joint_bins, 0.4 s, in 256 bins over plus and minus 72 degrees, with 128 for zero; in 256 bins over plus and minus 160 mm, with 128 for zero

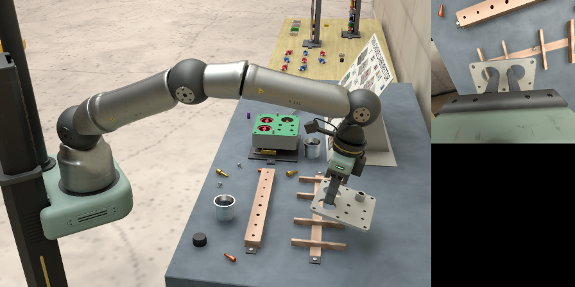R joints 54 58 20 45 -18 91 9, 483 -480 99, -17 13 -98, 75 66 -4, 19. Torso joints 478. Base. Camera -150 -1234 746, 37 80 -47, 90 -44 -4

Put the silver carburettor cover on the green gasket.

125 108 131 163 132 110 139 21 128 128 128 128
